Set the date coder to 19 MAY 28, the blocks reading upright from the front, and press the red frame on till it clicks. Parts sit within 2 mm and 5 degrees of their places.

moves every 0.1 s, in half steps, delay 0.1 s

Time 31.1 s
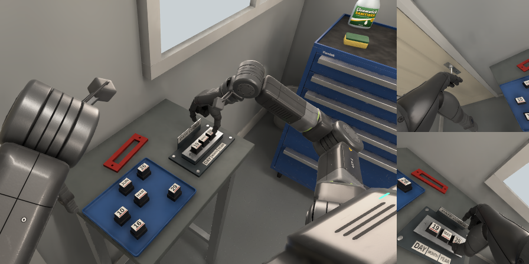C543 R509646413500600501419500558039t515509625i515584625m507544574r490540566l478539560e598631387 L443600316500600500593500462096t515512623i521394624m504394625r487393622l472396602e455582234

R388498467501490502500e437352516
R389500469499490503500e420374506
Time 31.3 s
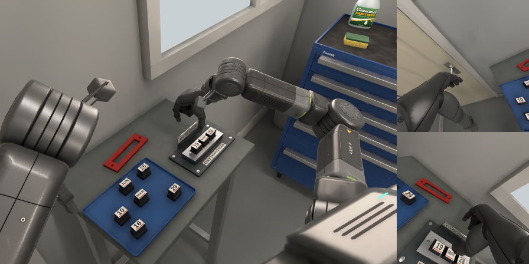C543 R497644410501600501416500555039t515509625i515584625m507544574r490540566l478539560e593615391 L443600316500600500593500462096t515512623i521394624m504394625r487393622l472396602e455582234

R389504469499490503500
R388510467499490503500
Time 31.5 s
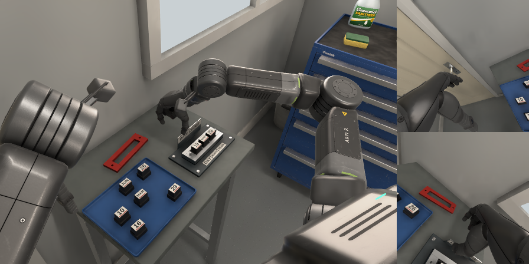C543 R482645406501600500414500551039t515509625i515584625m507544574r490540566l478539560e579595391 L443600316500600500593500462096t515512623i521394624m504394625r487393622l472396602e455582234

R395530468499492503500
R406546473501494502500
